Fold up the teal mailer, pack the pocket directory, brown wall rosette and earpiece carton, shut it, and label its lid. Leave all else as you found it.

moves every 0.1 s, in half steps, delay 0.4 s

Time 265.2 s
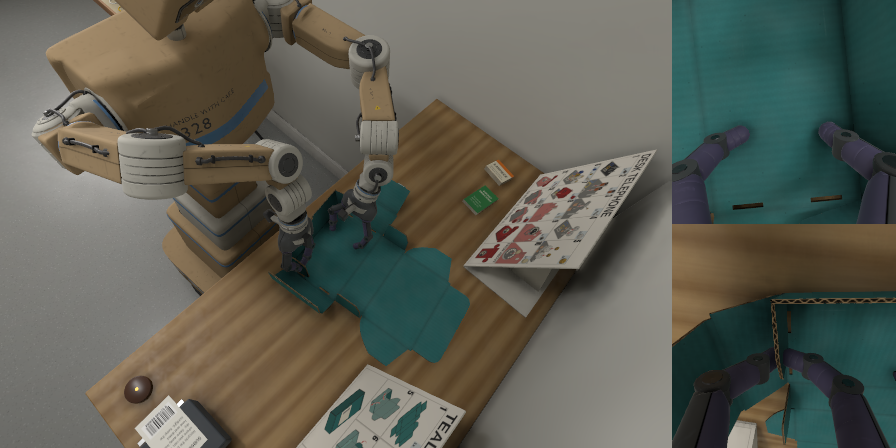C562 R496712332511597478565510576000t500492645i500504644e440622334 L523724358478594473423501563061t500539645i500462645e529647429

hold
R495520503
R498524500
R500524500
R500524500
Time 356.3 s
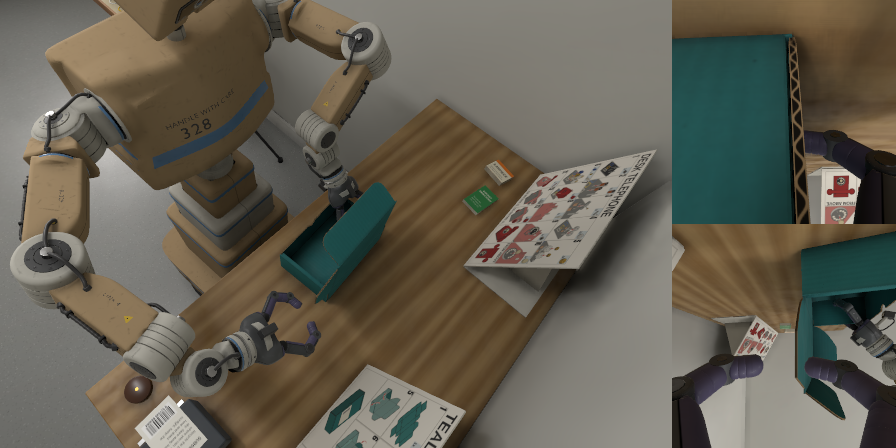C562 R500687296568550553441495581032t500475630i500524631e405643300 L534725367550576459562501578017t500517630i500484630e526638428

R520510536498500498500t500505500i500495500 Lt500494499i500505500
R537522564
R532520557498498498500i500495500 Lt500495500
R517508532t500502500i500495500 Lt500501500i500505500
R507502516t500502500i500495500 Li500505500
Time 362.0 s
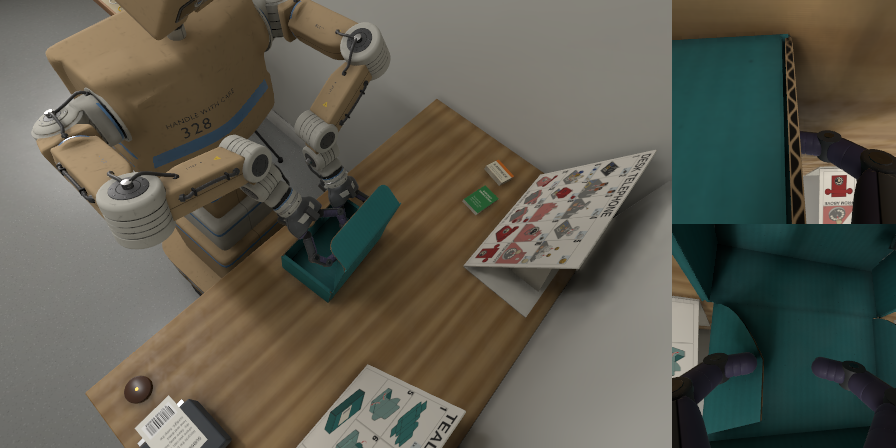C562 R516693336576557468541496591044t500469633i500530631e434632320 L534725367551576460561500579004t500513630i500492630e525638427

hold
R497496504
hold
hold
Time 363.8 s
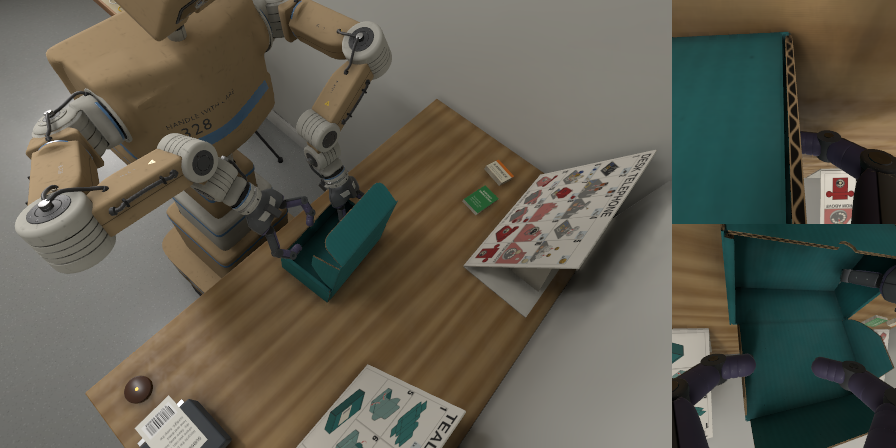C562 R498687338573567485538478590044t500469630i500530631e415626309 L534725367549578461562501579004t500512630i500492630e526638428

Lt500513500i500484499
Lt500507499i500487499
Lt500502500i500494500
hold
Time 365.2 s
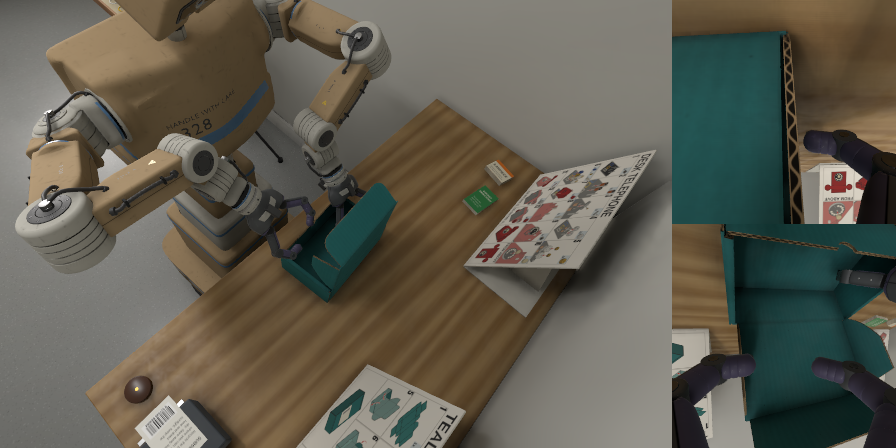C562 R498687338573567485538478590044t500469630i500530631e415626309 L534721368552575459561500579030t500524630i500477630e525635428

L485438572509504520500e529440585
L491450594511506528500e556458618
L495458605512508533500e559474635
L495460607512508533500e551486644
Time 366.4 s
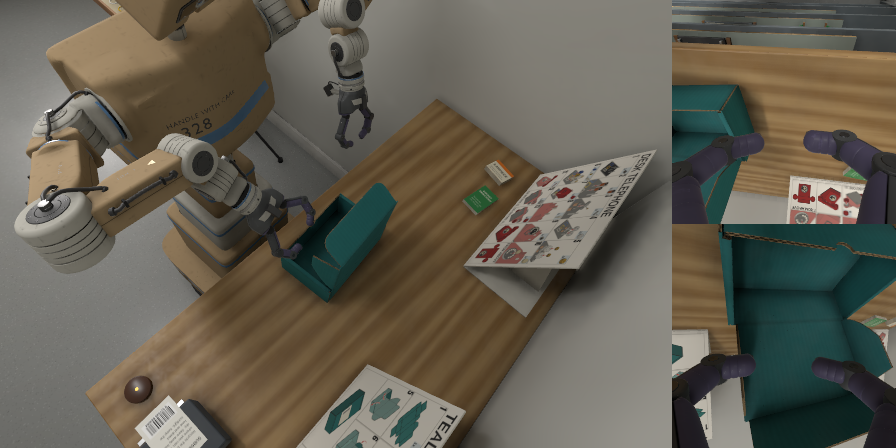C562 R499687338573567486538478590044t500469630i500530631e414627308 L527689413513594469565516575030t500524630i500477630e534613487

hold
hold
Lt500505505i500496505
Lt500519514i500481514
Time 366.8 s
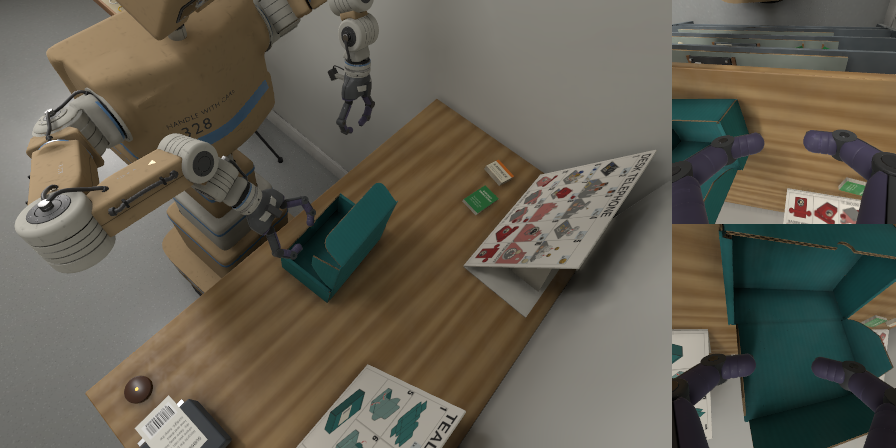C562 R499687338573567486538478590044t500469630i500530631e414627308 L527688416509595470565517574030t500524630i500477630e534614489

Lt500534517i500463517
Lt500542511i500457511
Lt500530503i500471504
Lt500518498i500483498
Li500493499
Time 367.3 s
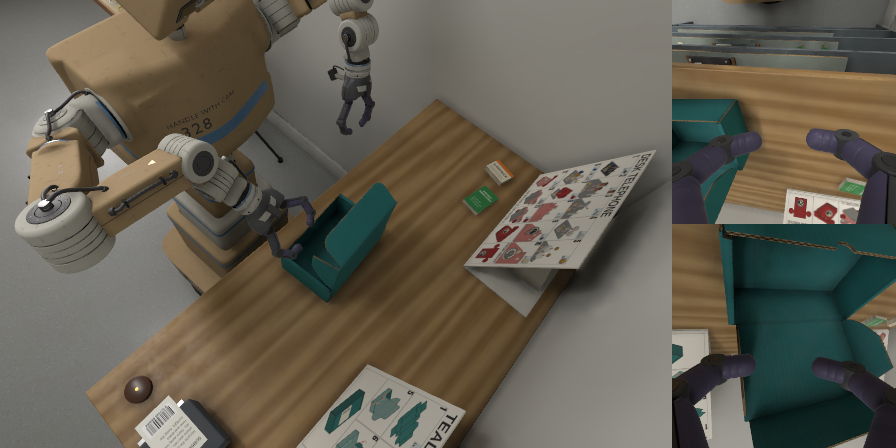C562 R499687338573567486538478590044t500469630i500530631e414627308 L527688416509595470565517574052t500535640i500466640e534614489

Lt500504499i500496499
hold
hold
B499501494
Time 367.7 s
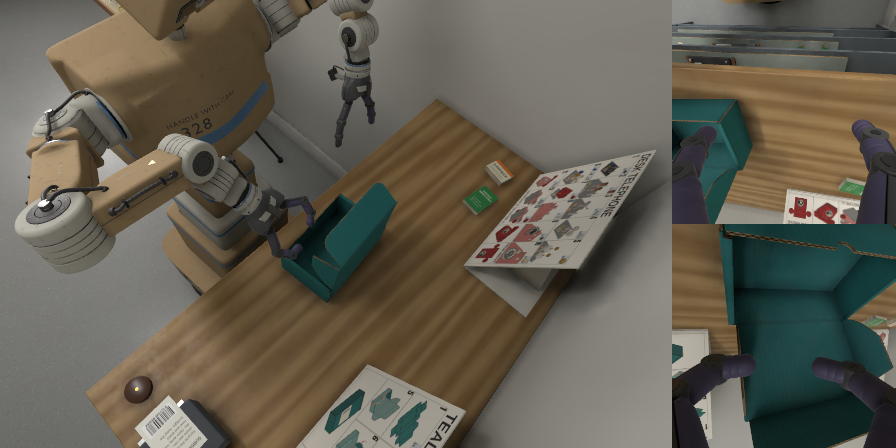C562 R499687338573567486538478590044t500469630i500530631e414627308 L527688416509595470565517574126t500572647i500429647e534614489

B498503482
B497505469
B495507456
B494508445
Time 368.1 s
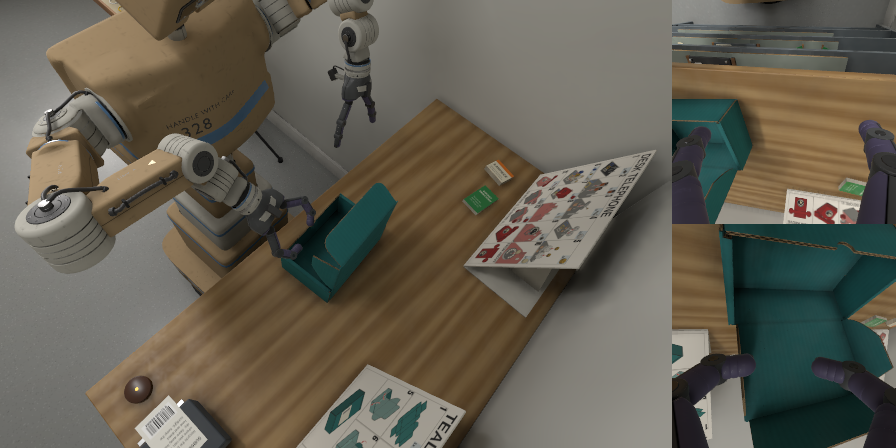C562 R499687338573567486538478590044t500469630i500530631e414627308 L527688416509595470565517574126t500575646i500426647e534614489

B493510435
B492511428
B492512423
B492512422
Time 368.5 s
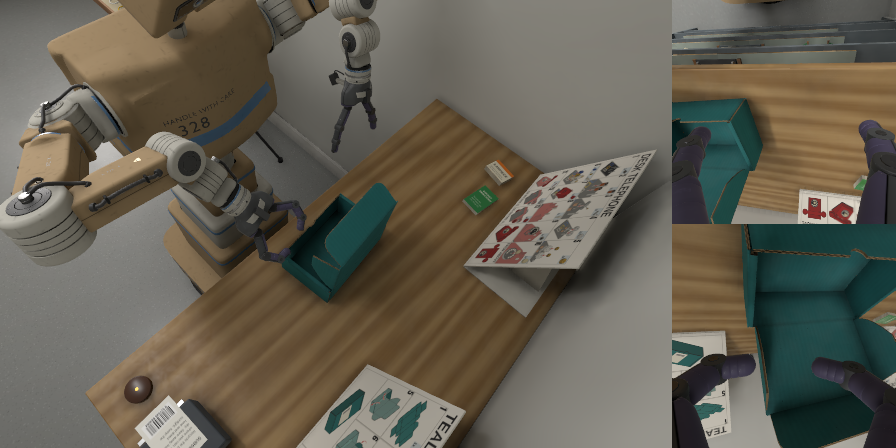C562 R491687334572567480545478586044t500469630i500530631e405627312 L526688410507595470571517569126t500575646i500426647e539614482

B492512423
B492512428
B492511434
B493509442
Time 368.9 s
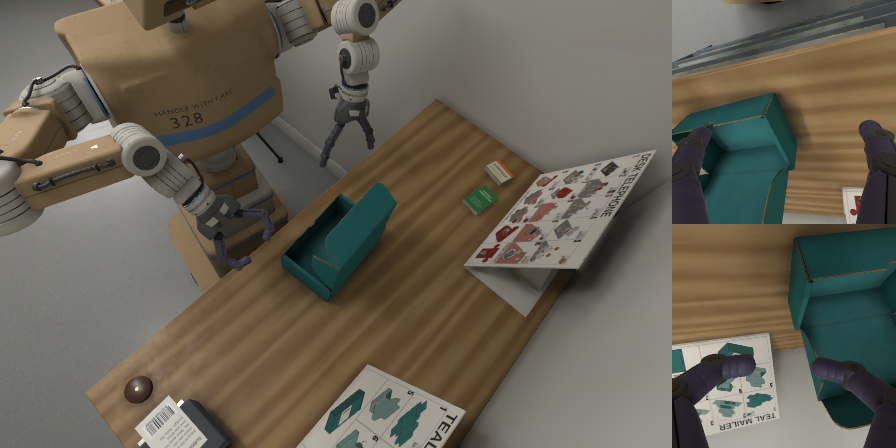C562 R471687328566567466562478576044t500469630i500530631e382627323 L521688395500595469583517553126t500575646i500426647e548614462

B495507453
R498498502 B497505465
B498503479
hold
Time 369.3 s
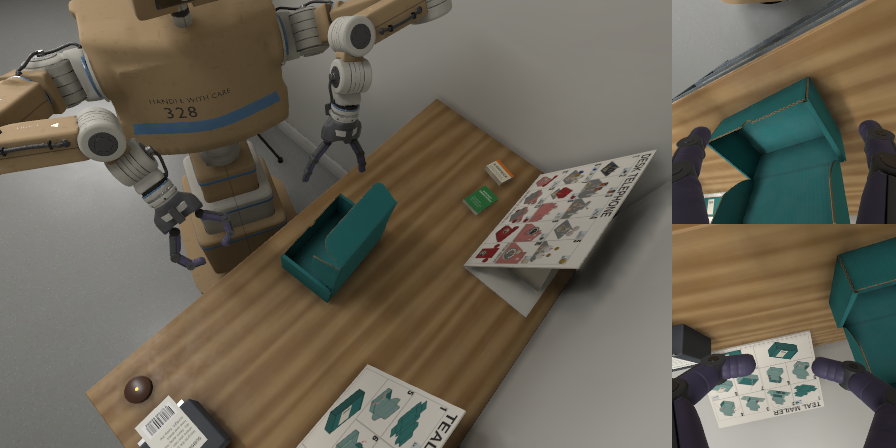C562 R448687326556567451578478559044t500469630i500530631e358627344 L511688380493595470593517532126t500575646i500426647e554614437

hold
hold
hold
L542506528505478495500t500492500i500508500
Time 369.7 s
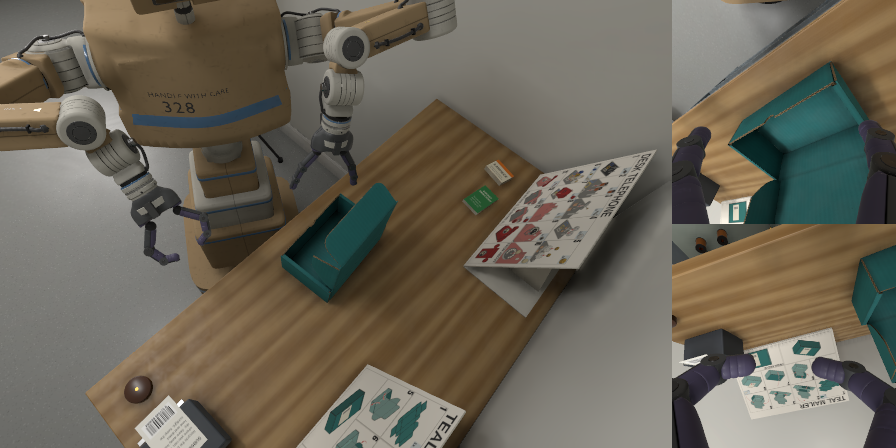C562 R439687326552567446582478552044t500469630i500530631e353627350 L507688374491595471596517524126t500575646i500426647e554614429

L584514554512456488500t500488500i500512500e513496539
L604518564515444484500t500488500i500512500e512494543
L607518558515442484500t500491500i500511500e508494534
L615518539511440484500t500493500i500511500e507500526
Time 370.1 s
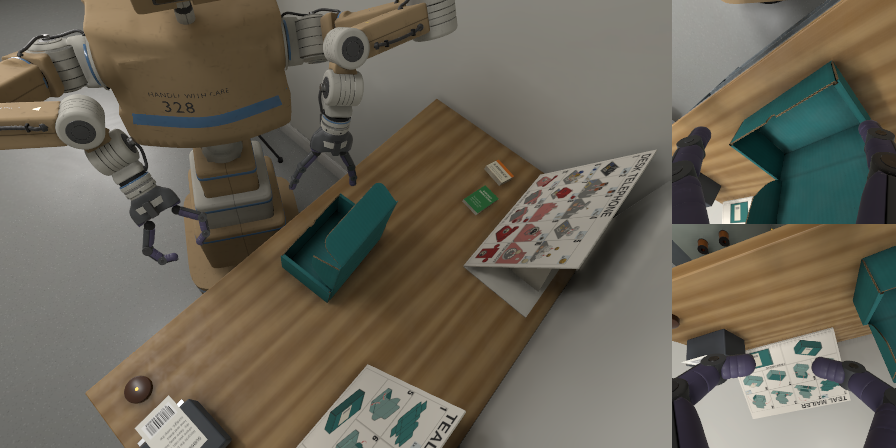C562 R439687326552567446583478552044t500469630i500530631e353627350 L508688375491595471595517525126t500575646i500426647e556614431

L620516520505438485500t500495500i500511500e509508516
L620516500499438484500t500495500i500511500e506510499
L623514484495436483500t500494500i500510500e499502486
L623512474493438482500t500493500i500504500e493502472
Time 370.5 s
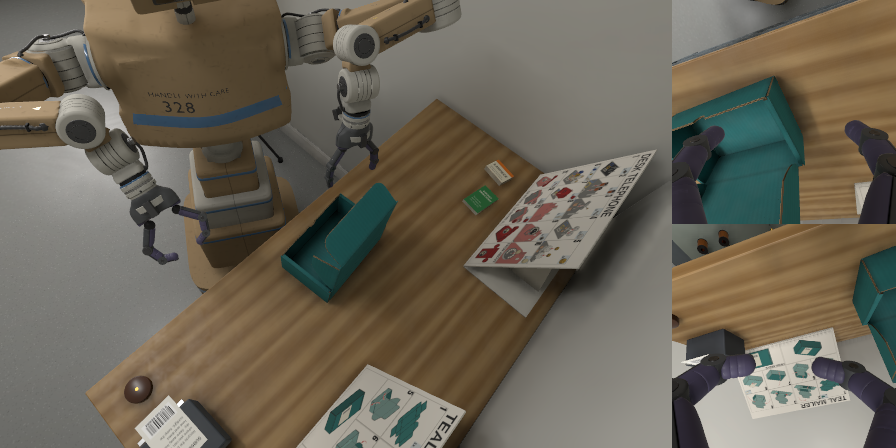C562 R439687327552567446583478552044t500469630i500530631e353627350 L530693387510598480579504561103t500560646i500441647e558614440

L623510474493438480500t500492500i500504500
L626512480493438480500t500500499i500501500
L626514490493438482500t500497500i500513499
L626514503497438483500t500499500i500501500
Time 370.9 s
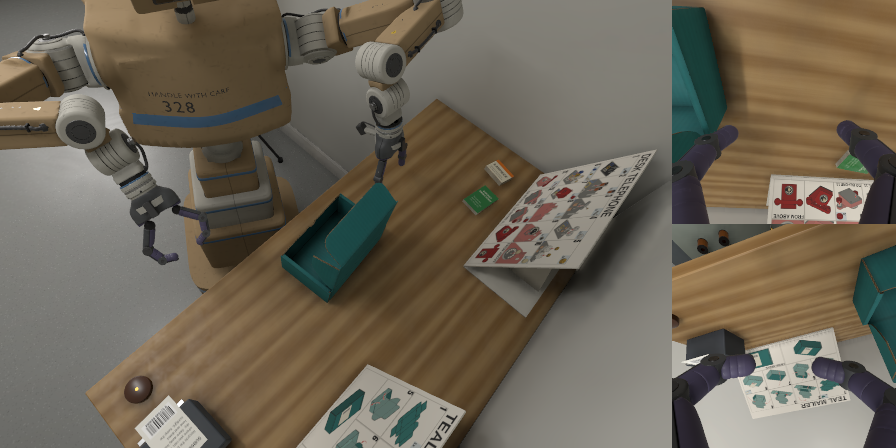C562 R439687326552567446583478552044t500469630i500530631e353627350 L556696386526596488545499589083t500553646i500454647e559616439

L628516513501440486500t500495500
L624516523503442486500i500495500
L618516532502444488500
L592512529502456490500
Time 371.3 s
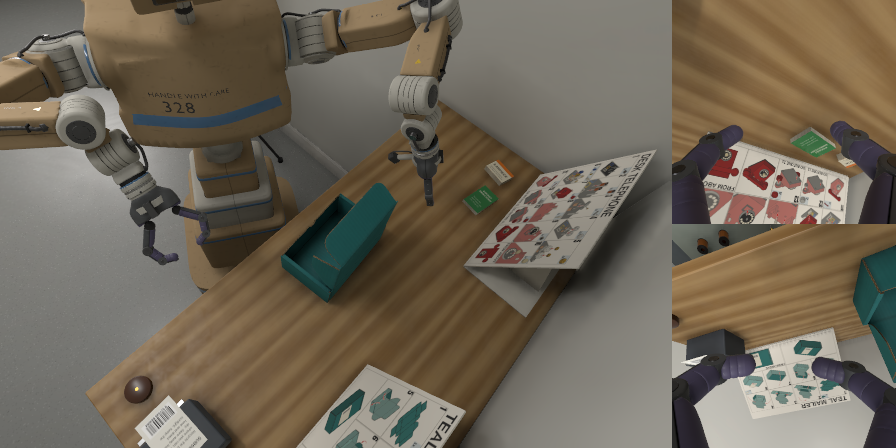C562 R439687326552567446583478552044t500469630i500530631e353627350 L583700383539592500502499600072t500549646i500460647e559620431

L565508522499470492500
L550504517501476492500
L548504517501478492500
L540506513501480494500
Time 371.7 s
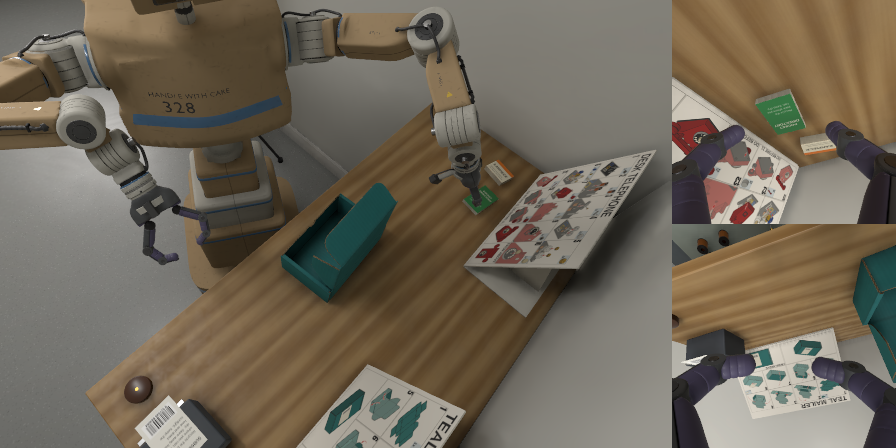C562 R439687326552567446583478552044t500469630i500530631e353627350 L608704388541589519462498592072t500545646i500456647e557628420

L523502508499488496500
hold
hold
hold
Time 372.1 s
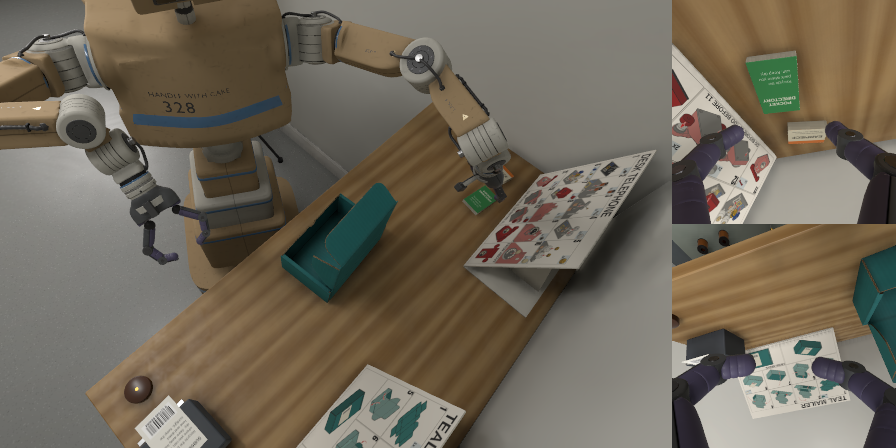C562 R439687326552567446583478552044t500469630i500530631e353627350 L619706392541587527446499584072t500545646i500456647e554639409

hold
hold
hold
L493496507
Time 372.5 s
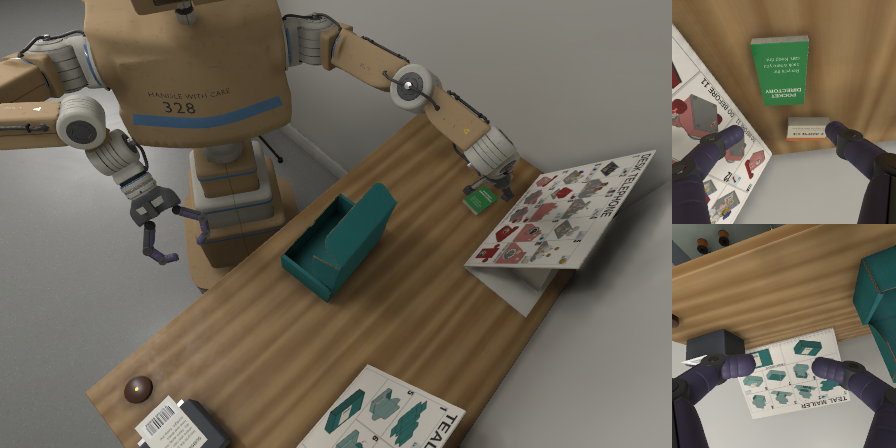C562 R439687326552567446583478552044t500469630i500530631e353627350 L621706392541587528443500582072t500545646i500456647e552642407

hold
hold
L495496505
hold
L495510503
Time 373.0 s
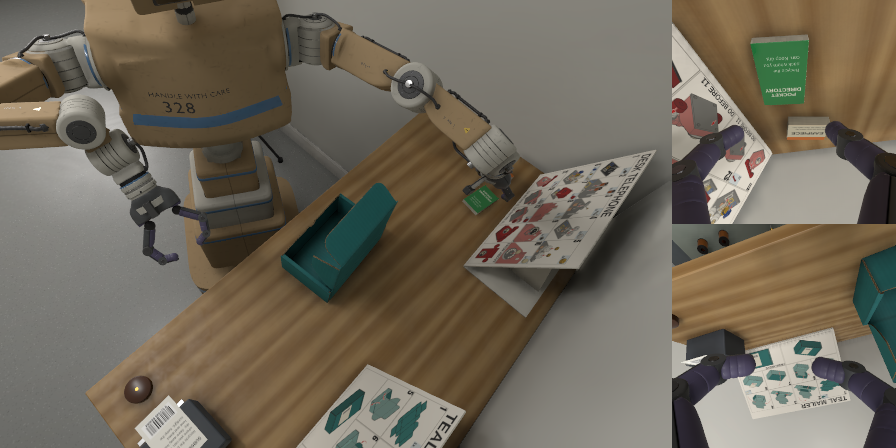C562 R439687326552567446583478552044t500469630i500530631e353627350 L621706392541587528443500582072t500545646i500456647e553641407

L495534503500498500500e490544478
L495552503e488556479
L494558501500498500500e491552484
L493550503
L495536503
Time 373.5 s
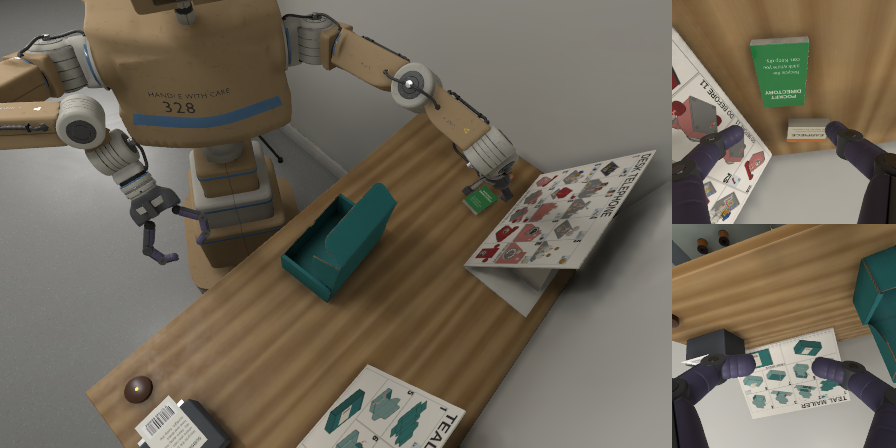C562 R439687326552567446583478552044t500469630i500530631e353627350 L621709392541587529442500582072t500545646i500456647e552645406

L495526505
L493522505
L493516505
L495506505
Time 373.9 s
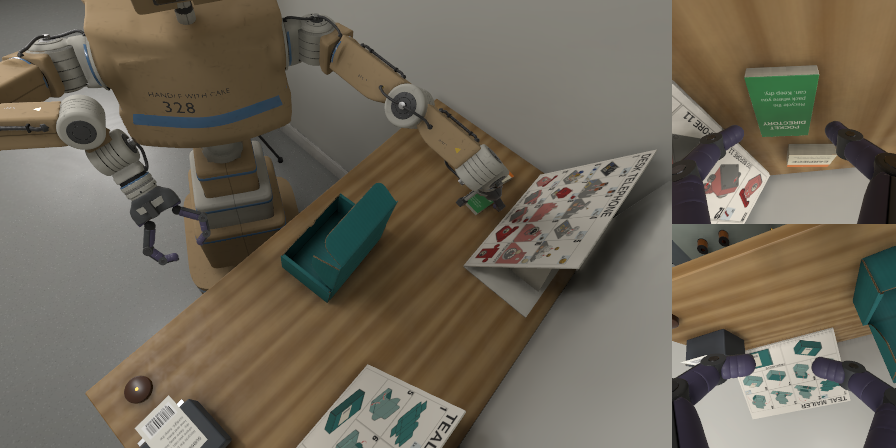C562 R439687326552567446583478552044t500469630i500530631e353627350 L621720392540587529442500581072t500545646i500456647e551653404

hold
hold
Lt500495500i500505500
L493498505
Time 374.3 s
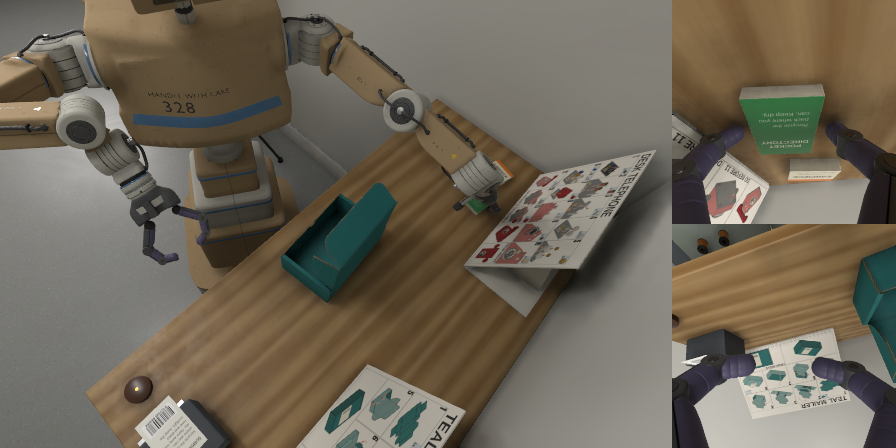C562 R439687326552567446583478552044t500469630i500530631e353627350 L621724392541587529442500581071t500545646i500457646e551656404

Lt500495500i500505500
Lt500495500i500505500
Lt500495500i500505500
Lt500495500i500505500
Lt500495500i500500501
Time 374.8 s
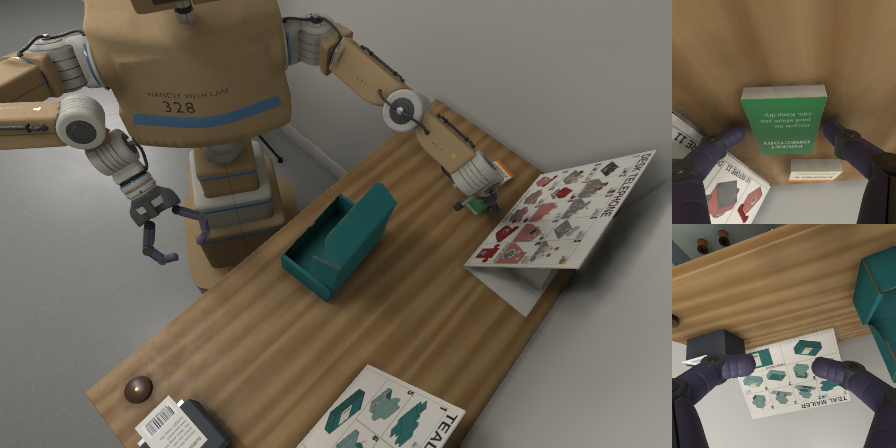C562 R439687326552567446583478552044t500469630i500530631e353627350 L621724391541587529442500581068t500542646i500458646e551656404

Lt500495500
Lt500495500
Lt500495500i500499500
Lt500495500
Lt500495500
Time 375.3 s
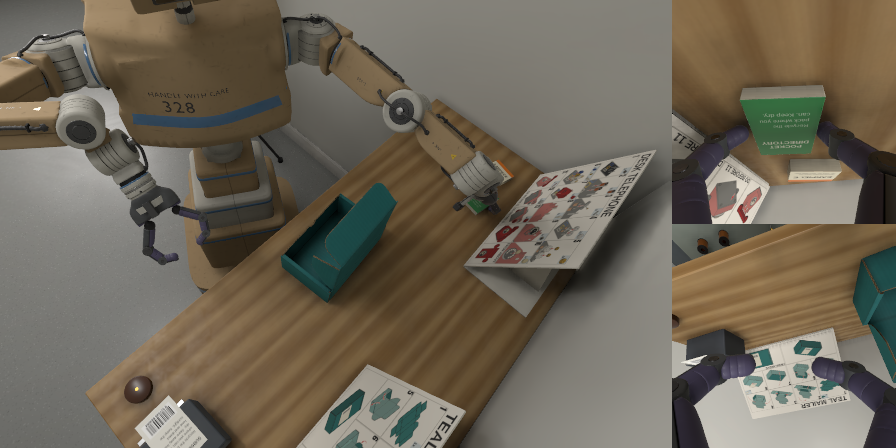C562 R439687326552567446583478552044t500469630i500530631e353627350 L621724391541587529442500581058t500535646i500461646e551656404

Lt500495500
Lt500495500
Lt500497499i500505500
Lt500494498i500511499
Lt500490497i500517498
Li500517498
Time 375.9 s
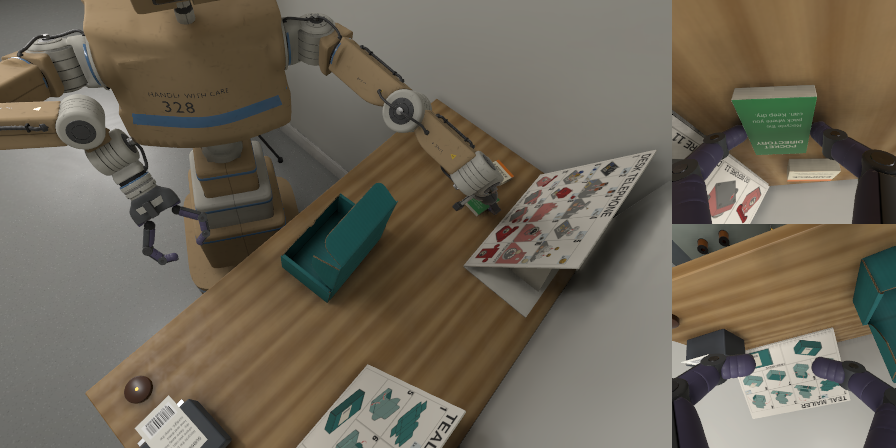C562 R439687326552567446583478552044t500469630i500530631e353627350 L621724392540587529442500581055t500531646i500459646e551656404

Lt500490498i500517498
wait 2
L493462505
L491430506
L477424502500506500500e524418535
L460440497500514502500e538404560
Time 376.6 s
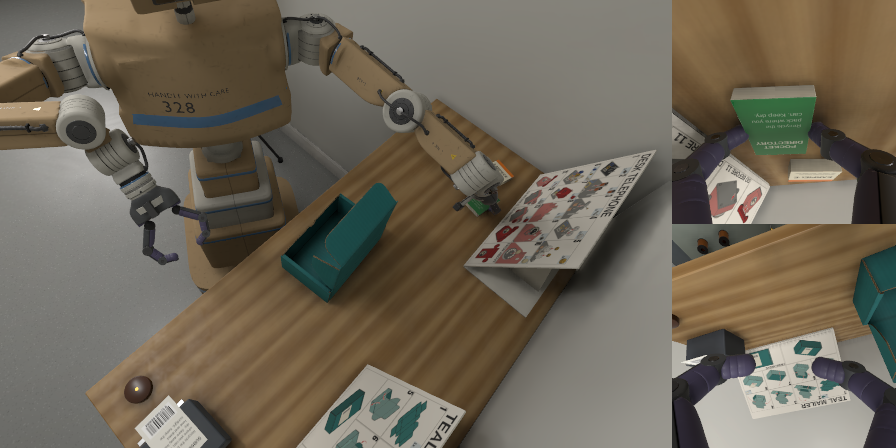C562 R439687326552567446583478552044t500469630i500530631e353627350 L621724391541587529442500581051t500529646i500461646e551656404

L451448491500522502500e528418560
L431464487499530504500e517432550
L411476478499538508500e513444553
L395478475498546510500e508452546
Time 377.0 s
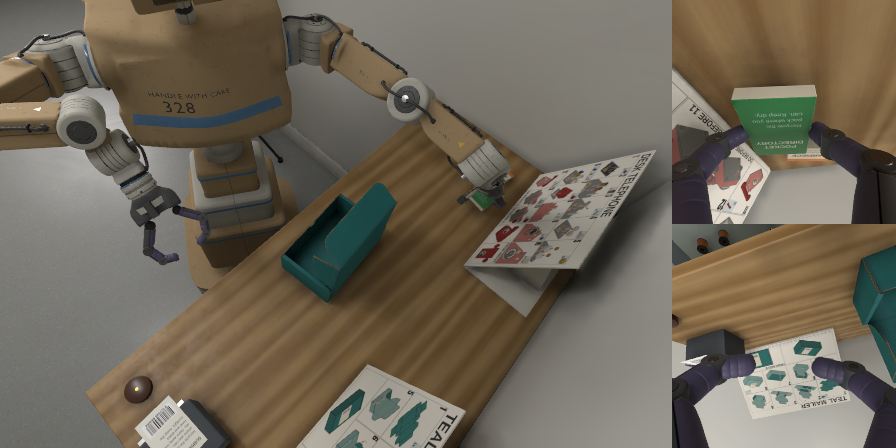C562 R439687326552567446583478552044t500469630i500530631e353627350 L620714391540587529443500582051t500529646i500462646e554646407

L387478473500552510500e502462535
L378478478500556510500e500466533
L373478485500556512500e499470528
L374480497501556514500e495470528
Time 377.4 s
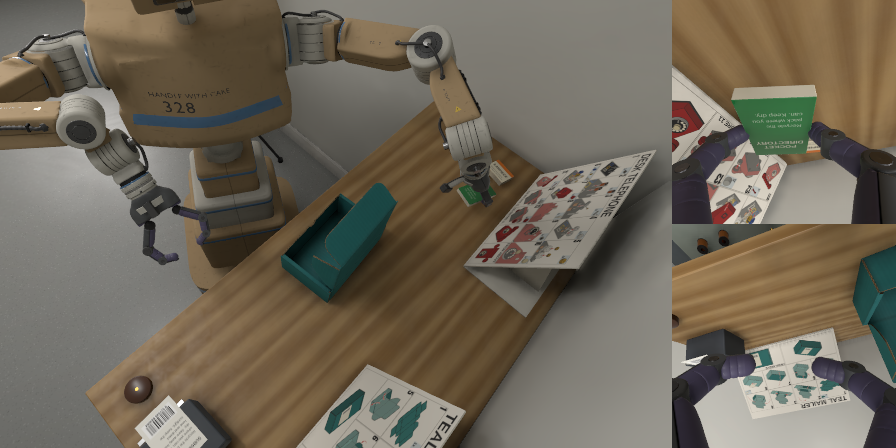C562 R439687326552567446583478552044t500469630i500530631e353627350 L605706386544588516465500594051t500529646i500462646e560627424

L374482510505558515500e489462526
L378484522509556518500e489466526
L376482532511556518500e493474525
L380486533511556518500e496484520
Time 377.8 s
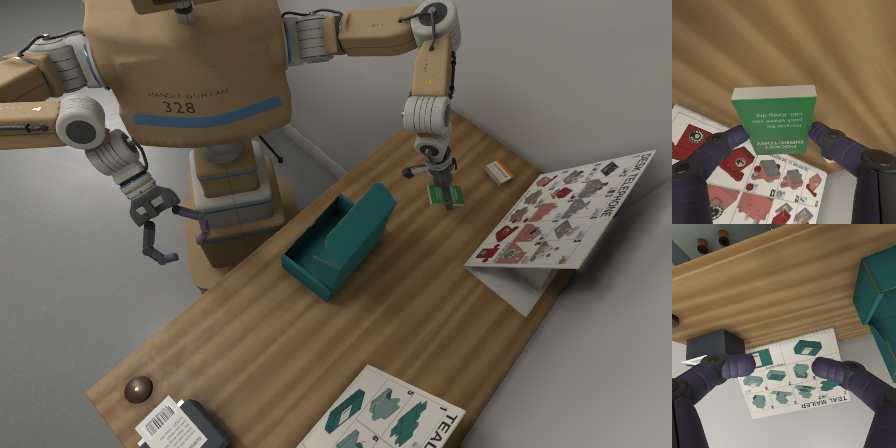C562 R439687326552567446583478552044t500469630i500530631e353627350 L580702381541591498504500600051t500529646i500462646e560620432

L383486529509556518500e494484511
L382488513507554516500e488486490
L388490490506544511500
L391494460503536505500
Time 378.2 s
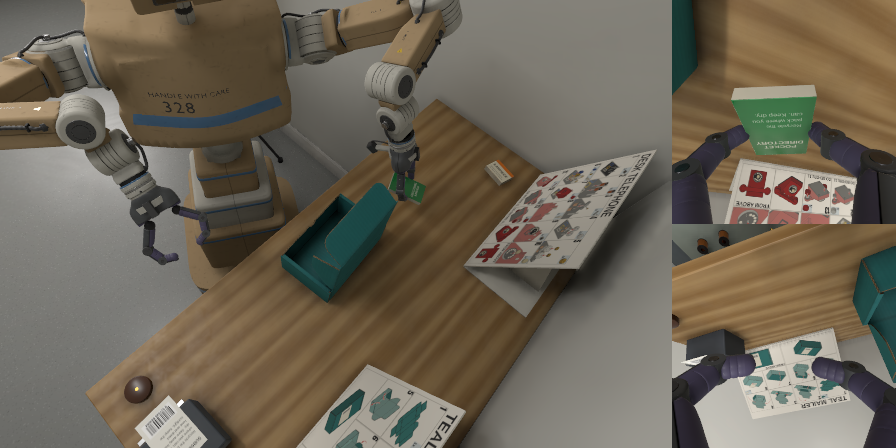C562 R439687326552567446583478552044t500469630i500530631e353627350 L555698385529595489543498590051t500529646i500462646e558614438

L401496431498524500500
L414500413492514497500
L432506404489508492500
L455516402484500489500e422502415
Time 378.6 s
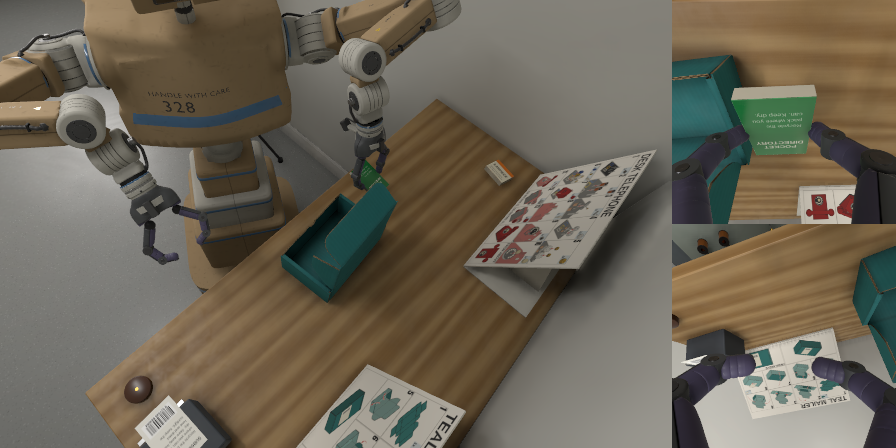C562 R439687327551567446583478552044t500469630i500530631e353627350 L532696385517597484571499570051t500529646i500462646e552610431

L476528406479488484500
L492544419479484484500
L497560440484486487500
L501570462488488490500
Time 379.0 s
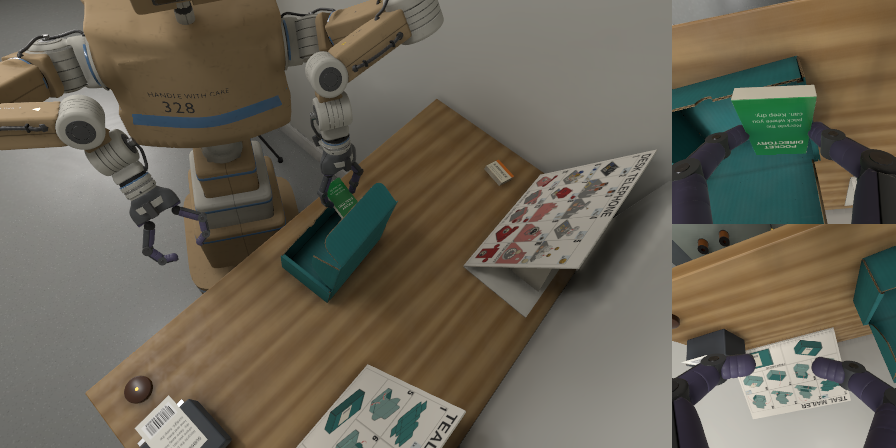C562 R439687326552567446583478552044t500469630i500530631e353627350 L517697367520595477577499564051t500529646i500462646e537607413

L500578476491490492500
L500568488493492495500
L499550496
L498536502
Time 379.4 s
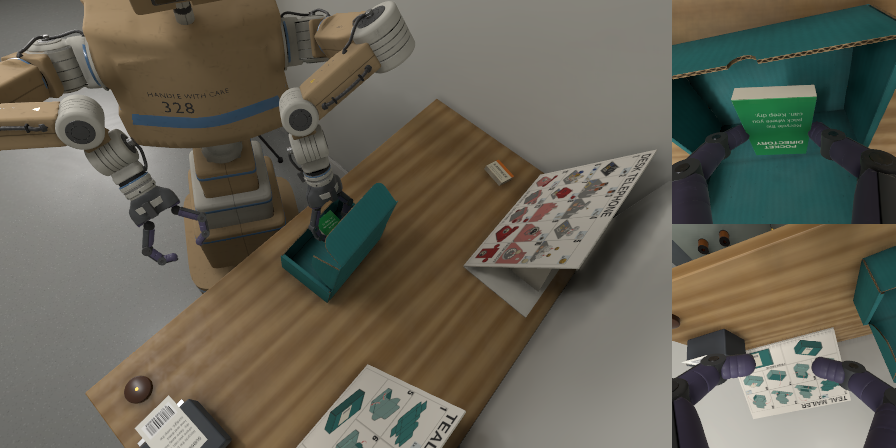C562 R439687326552567446583478552044t500469630i500530631e353627350 L516707351533589469570499571051t500529646i500462646e525615398

L499528504e494520489
L499520504
hold
hold
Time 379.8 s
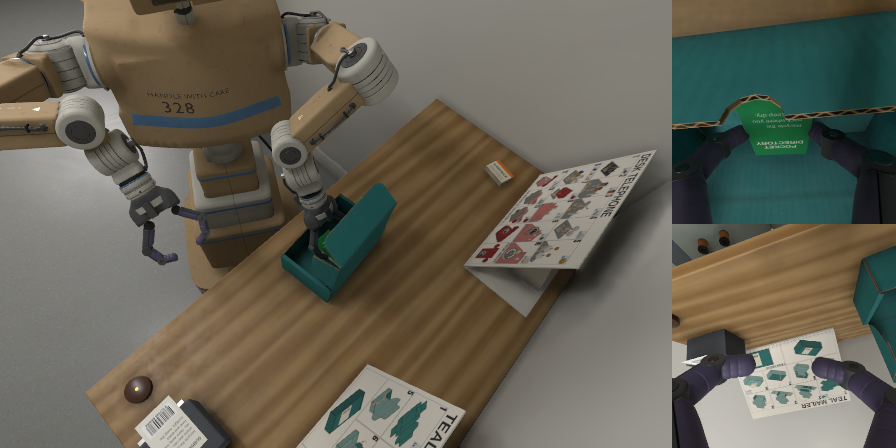C562 R439687326552567446583478552044t500469630i500530631e353627350 L516720348538586467566500575051t500529646i500462646e522624392

L500498502
hold
Lt500495499i500508499
Lt500501500i500500501
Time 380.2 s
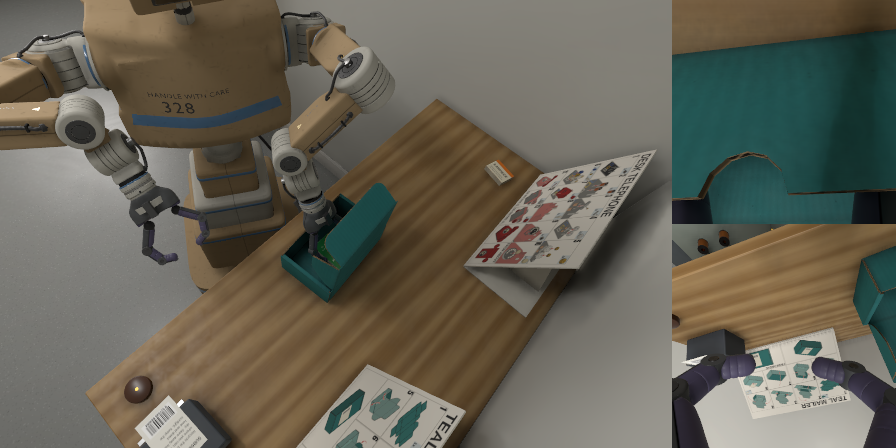C562 R439687326552567446583478552044t500469630i500530631e353627350 L516723348538586467567500575051t500529646i500462646e522625391

Lt500502500i500498500
Lt500504500i500496500
Lt500515500i500489500
Lt500524499i500480499
Lt500522499i500479499
Lt500509499i500482498
Lt500500501i500498500
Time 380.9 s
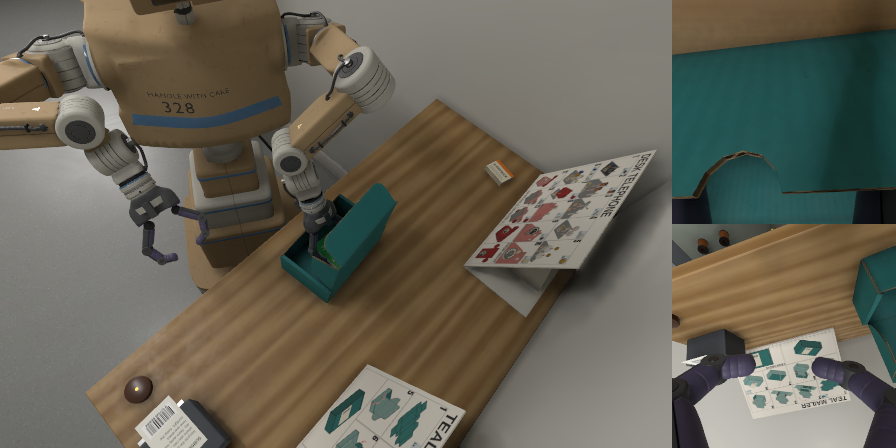C562 R439687326552567446583478552044t500469630i500530631e353627350 L516723348537586467567500575060t500535646i500458647e522625391

Lt500497501i500509501
hold
hold
Lt500502500i500502501
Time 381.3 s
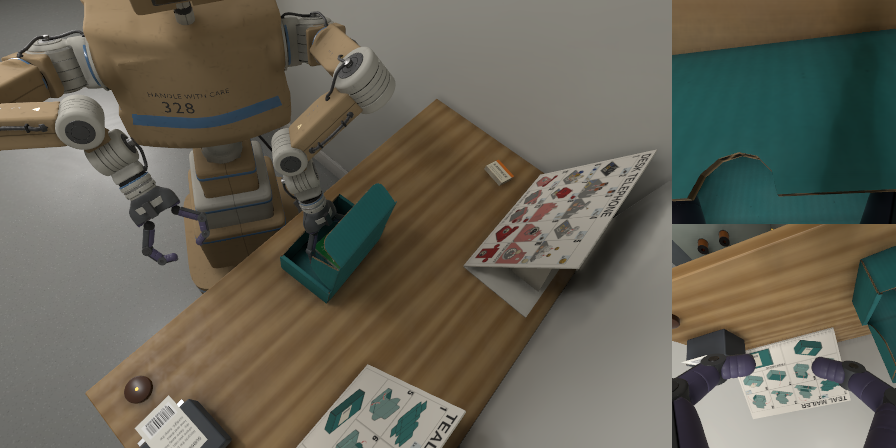C562 R439687326552567446583478552044t500469630i500530631e353627350 L516723348537587467567500575099t500554646i500438646e522625391

Lt500498500i500507501
Lt500493500i500513500
Lt500490500i500516500
Lt500490499i500515499
Lt500505500i500492500
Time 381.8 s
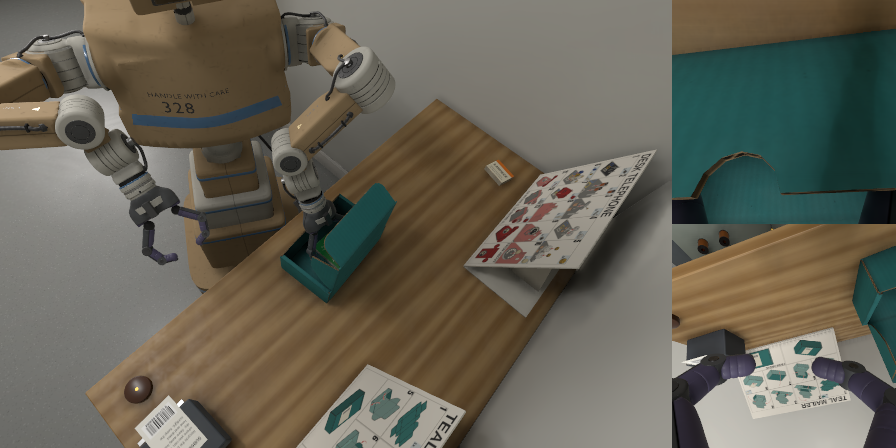C562 R439687326552567446583478552044t500469630i500530631e353627350 L516723348537586467567500575089t500553647i500447647e522625391

Lt500508500i500487500
Li500483499
Li500487499
hold
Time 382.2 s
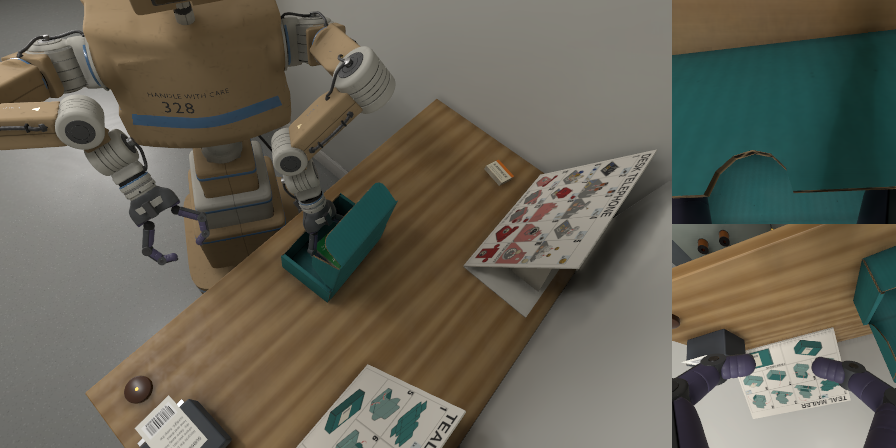C562 R439687326552567446583478552044t500469630i500530631e353627350 L516723348537586466567500575065t500542646i500461647e522625391

L500482502i500500499
L499452504500498500500i500504500
L498424512504500503500i500505501
L495402526507506507500
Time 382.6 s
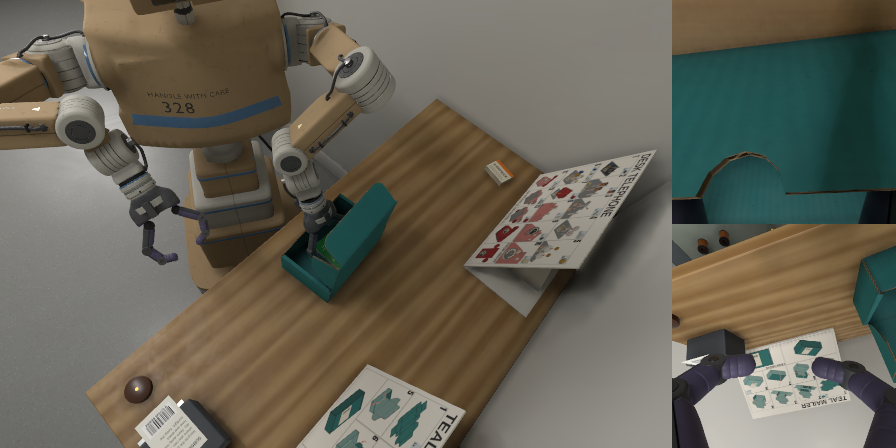C562 R439687326552567446583478552044t500469630i500530631e353627350 L516723348537587467567500575090t500551646i500445646e522625391

L499402549514512515500e548432570
L506418576521516520500
L523438596523514520500i500501500
L546464606519508518500
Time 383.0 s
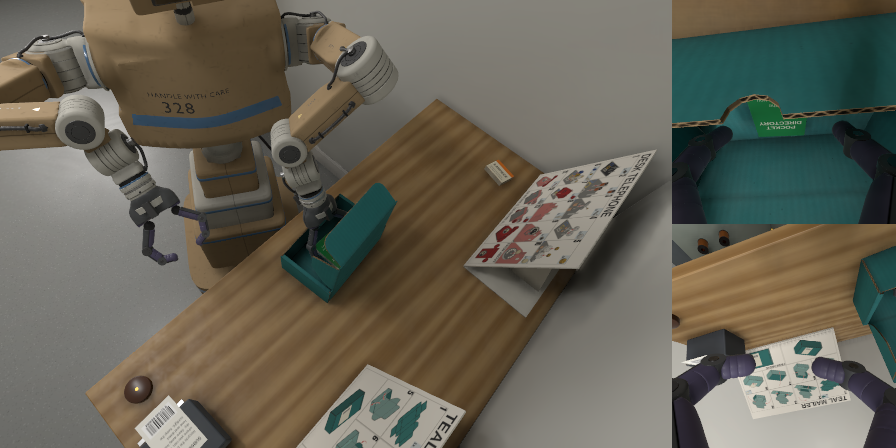C562 R439687326552567446583478552044t500469630i500530631e353627350 L516712350536588468567500574088t500551646i500447646e525616398

L564482607516500515500
L577492600512494510500e580520596
L593498582509484504500e565526587
L604502554504470499500e549532566
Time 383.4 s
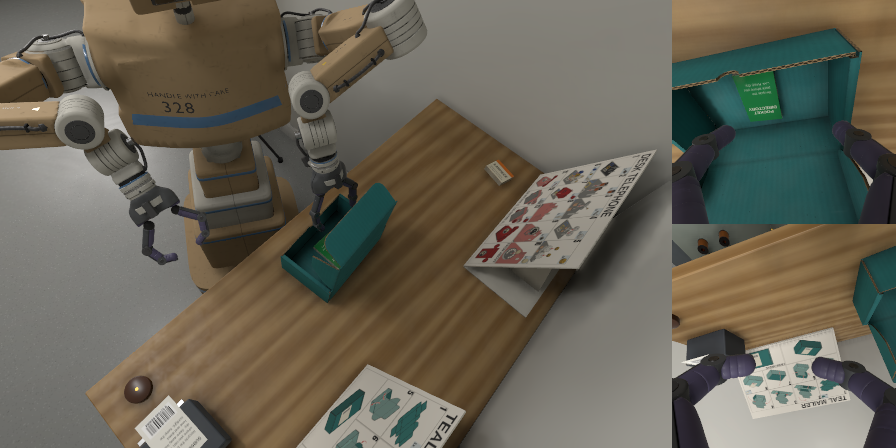C562 R439687326552567446582478552044t500469630i500530631e353627350 L518697366521595476574500567087t500552646i500448647e542607417

L613506525501456492500e534532537
L620508500498448487500e517524507
L623510486497446485500e506518487
L622508480497446483500
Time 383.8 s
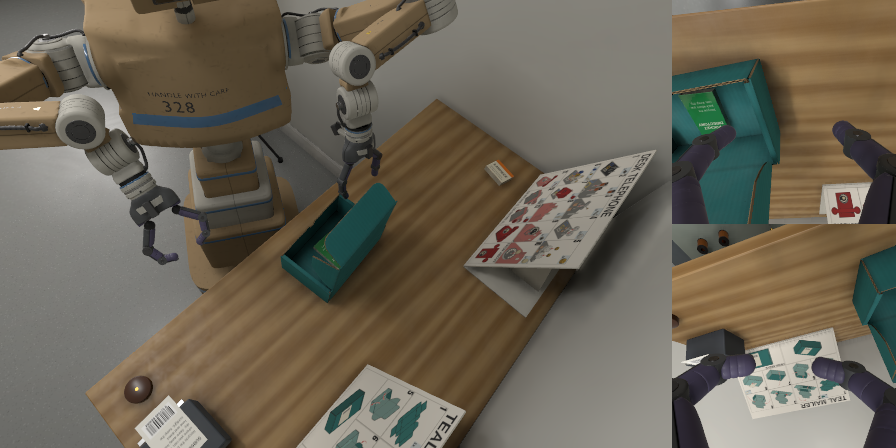C562 R439687327552567446583478552044t500469630i500530631e353627350 L535696384517597484569501573086t500552646i500449647e557613437

L621508482495444483500
L626510487495442483500
L628510501495444483500
L625510515495448481500e498516469
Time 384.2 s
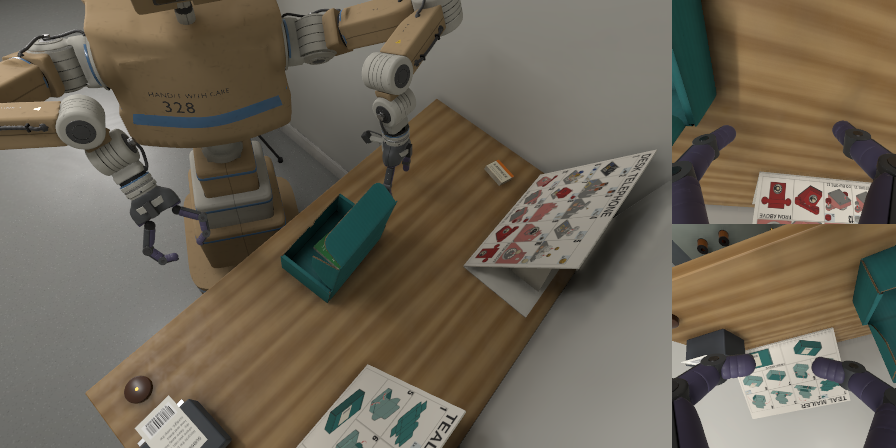C562 R439687326552567446583478552044t500469630i500530631e353627350 L560698384527596490539498592086t500552646i500449647e559617437

L620508532497456481500e504520480
L617506550501464484500e511528494
L610508567503470486500e517534505
L602508576503472486500e518534511
